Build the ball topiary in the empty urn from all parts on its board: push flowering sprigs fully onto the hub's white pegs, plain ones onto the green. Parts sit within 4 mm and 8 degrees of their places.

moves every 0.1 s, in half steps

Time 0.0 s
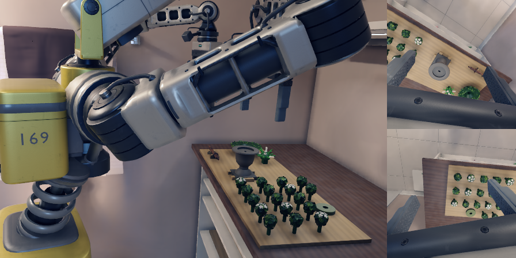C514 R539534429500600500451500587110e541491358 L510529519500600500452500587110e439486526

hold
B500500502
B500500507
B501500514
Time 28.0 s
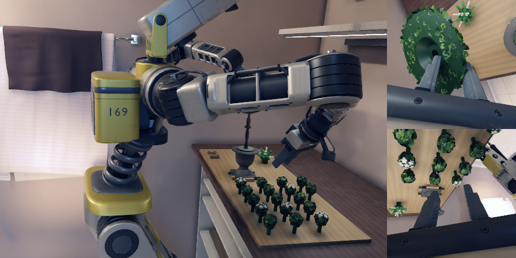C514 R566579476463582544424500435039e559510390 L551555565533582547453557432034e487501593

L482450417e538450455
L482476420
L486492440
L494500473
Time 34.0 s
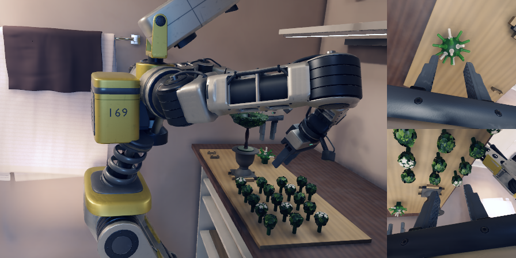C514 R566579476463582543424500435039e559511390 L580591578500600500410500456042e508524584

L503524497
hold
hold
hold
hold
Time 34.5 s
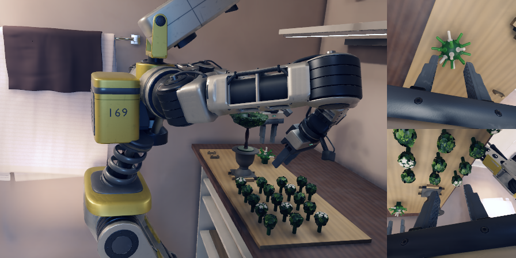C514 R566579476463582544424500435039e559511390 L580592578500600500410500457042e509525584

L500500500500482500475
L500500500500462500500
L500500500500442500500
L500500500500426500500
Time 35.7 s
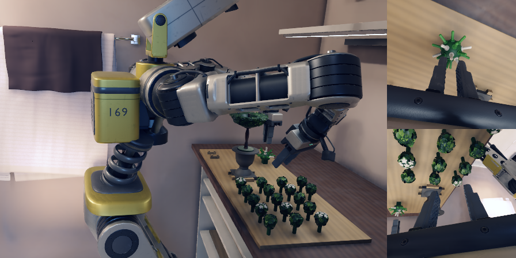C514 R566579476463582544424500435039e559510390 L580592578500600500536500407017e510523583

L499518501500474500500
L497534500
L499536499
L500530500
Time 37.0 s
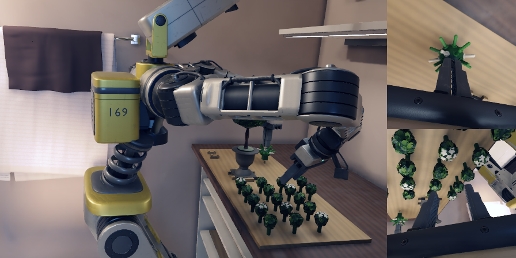C514 R569586459463582544424500435042e554516380 L579594578500600500545500410004e510525583

R516540416 L479430495500476500500
R512552427e472538463 L472420493500468500500
R507564442 L468414494500464500500
R502568469 L466412493500464500500
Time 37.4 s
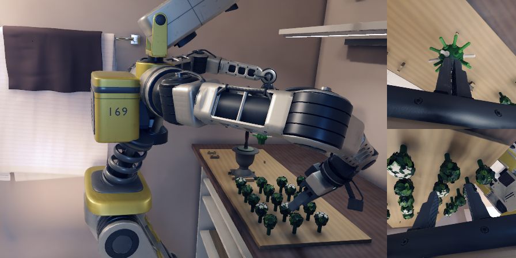C514 R572596446463582544424500435042e548524372 L574579576500600500562500422004e503515587

R497564494 L467412490500464500500
R493548501 L468410486499462501500
R495530497 L470408481499462501500
R496514496 L469408477500462500500
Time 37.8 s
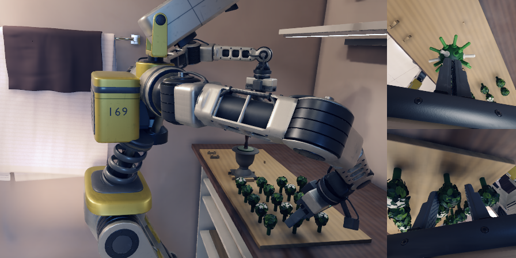C514 R571607444463582544424500435042e549527373 L566556573500600500584500445004e496506590

R499504499 L469408471500464500500
L472412466500464503500
L475420458500462503500e491454481
L480436442500462500500
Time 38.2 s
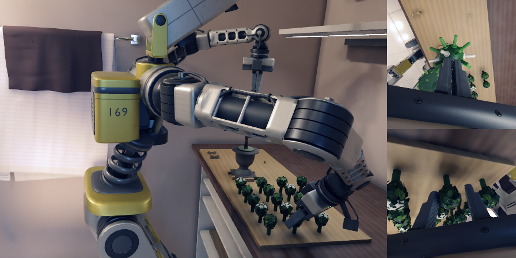C514 R570607444463582543424500435042e549528373 L560538564500600500596500471004e493497588

R500500500 L487454428500464500500
L493476415499464501500
L500494404500462500500
L501504397500462500500
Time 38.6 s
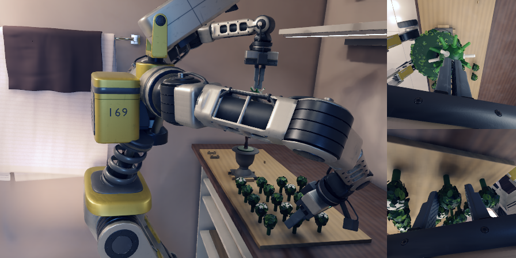C514 R570607444463582543424500435042e549528373 L559534545500600500600500499004e496490581

L501506397499462499500
L502508407499466499500
L501506424499472501500
L501504456499474501500
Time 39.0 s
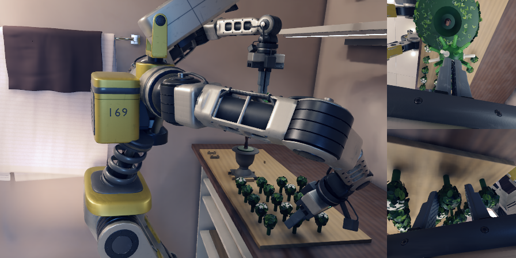C514 R570607444463582543424500435042e549528373 L559535526500600500597500523004e503486572

L502500487500474500500
L500500500500476500500
L500500500499478499500
L500500500500486500500
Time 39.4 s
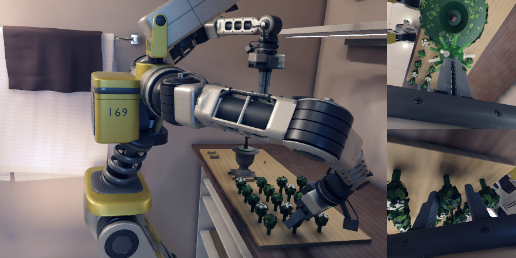C514 R570607444463582543424500435042e549528373 L559535526500600500592500538004e503485571

L500500503500496500500
hold
L500500500
R500500500500500500497
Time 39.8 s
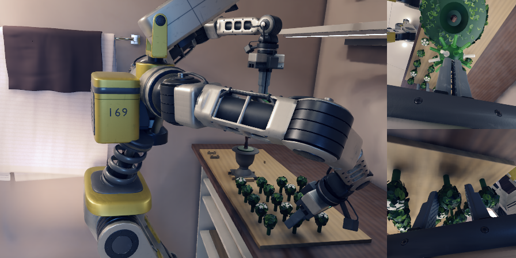C514 R570607444463582543424500435042e549528373 L559535526500600500592500540004e503485571

hold
R500500500500500500497
hold
R500500500500500500497
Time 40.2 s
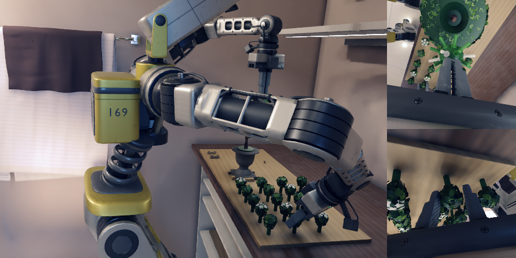C514 R571607444463582544424500435035e549528373 L559535526500600500592500540004e503485571

hold
hold
R503500503500500500497
R505498506
R505490506
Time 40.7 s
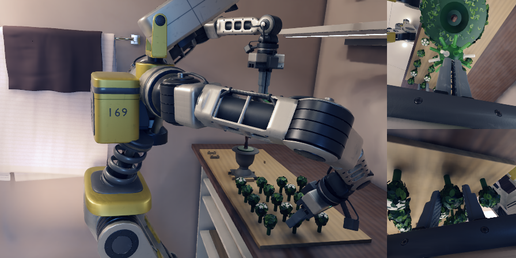C514 R571607445462582543424499435034e550528373 L559535526500600500592500540004e503485571

R505476506
R503448506503500500496
R500424508506500497508e482478483
R493418522516496494500e478480479
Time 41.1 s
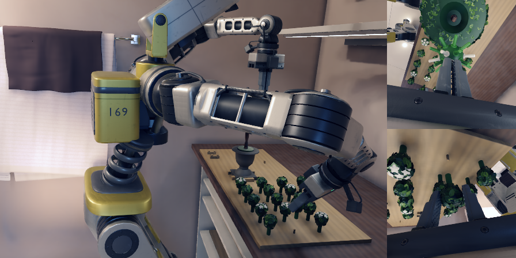C514 R571594447464581546424503435034e547525371 L559535526500600500592500540004e503485571

R487426536526492490500e480488483
R485440546530490489500 Le496498496
R485448549533490489500
R485452549535490488500
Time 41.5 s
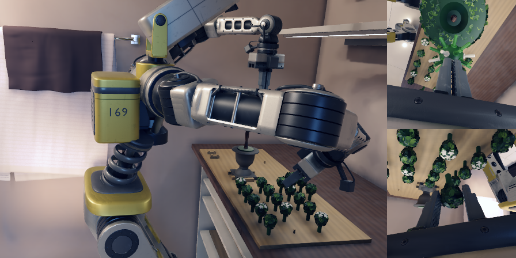C514 R568581457467572561431525432034e544523368 L559535526500600500592500540004e502484570

R483456547533492486500
R485454549533492486500
R486452547535490488500
R485452546533490489500
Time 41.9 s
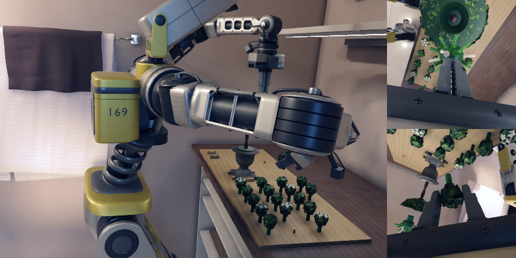C514 R565572466468560574438546436034e543524367 L559535526500600500592500540004e502484570

R482452546532490488500
R482452546533490486500
R483452547533490486500
R485454546532492488500
